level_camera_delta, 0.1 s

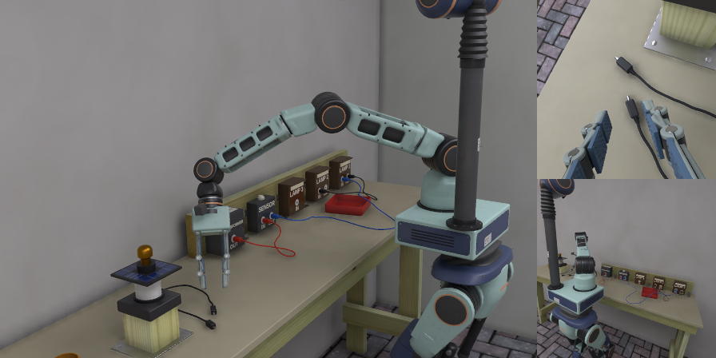R -158 626 1392, 4 87 -48, -100 1 -7, 41. Base. Camera 704, -1 26 97, 100 3 0

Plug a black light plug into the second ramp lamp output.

R498506493499493501500 B500500500
